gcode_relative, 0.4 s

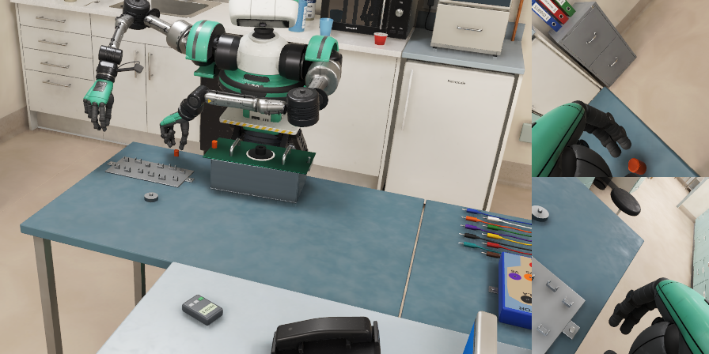R 408 -399 972, 0 1 -100, 100 9 0, 25, tips 15 27 124, 24 67 126, 6 67 125, -10 40 66, -21 39 59. L 291 -206 893, 0 0 -100, 29 96 0, 25, tips 15 -27 125, 24 -68 125, 6 -67 126, -10 -40 66, -22 -39 60. Base. Camera 2049 599 1750, -86 -24 -45, -30 95 6

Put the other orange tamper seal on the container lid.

T1 G91 G1 X0.0 Y0.0 Z0.0 A0.0 B0.0 C0.0 S25.2
T2 G91 G1 X0.1 Y0.8 Z-20.6 A0.0 B0.0 C0.5 S9.2
T2 M100 (thumb) 0.2 -5.5 0.0
T2 M100 (index) 0.0 5.2 0.0
T2 M100 (middle) 0.0 6.4 0.1
